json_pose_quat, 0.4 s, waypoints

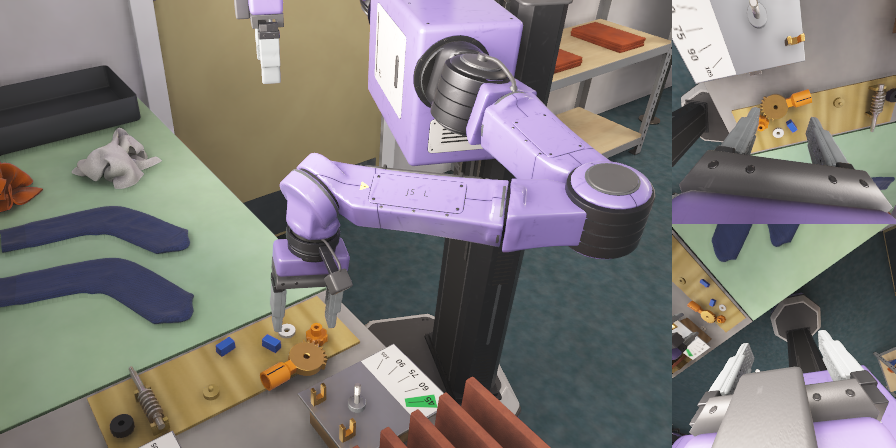R 352 70 364, 0 0 -100, 0 -100 0, 94. L 347 417 122, 11 3 -99, 99 4 11, 66. Base. Camera 419 1063 749, -15 -80 -58, -98 18 0
{"right": {"position": [0.352, 0.070, 0.364], "rotation": [0.000, 1.000, 0.000, 0.000], "gripper": 0.094}, "left": {"position": [0.347, 0.417, 0.122], "rotation": [0.031, 0.690, 0.721, 0.048], "gripper": 0.066}, "base": [0.000, 0.000, 0.000]}

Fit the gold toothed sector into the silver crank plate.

{"right": {"position": [0.352, 0.069, 0.364]}, "left": {"position": [0.348, 0.404, 0.100], "rotation": [0.048, 0.847, 0.526, 0.059]}}
